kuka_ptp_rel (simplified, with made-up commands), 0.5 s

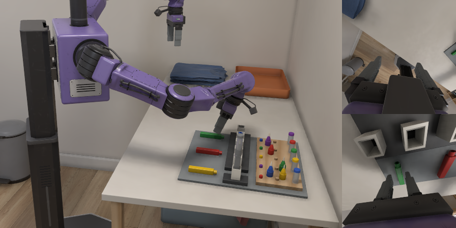R joints 65 35 114 70 42 126 18, 546 -207 855, -30 18 -94, -51 -86 -1, 35. L joints 143 43 47 97 -22 -104 70, 501 241 1102, 0 0 -100, 0 -100 0, 94. Torso joints 734. Base. Camera -106 -1523 1506, 30 87 -38, 95 -31 4

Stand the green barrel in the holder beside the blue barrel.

R: PTP_REL {A1 -1.52, A2 -0.78, A3 -0.07, A4 -1.49, A5 0.22, A6 -2.27, A7 0.22}
R: GRIP(0.0)
L: PTP_REL {A1 0.02, A2 0.04, A3 -0.01, A4 0.05, A5 -0.02, A6 0.01, A7 0.01}
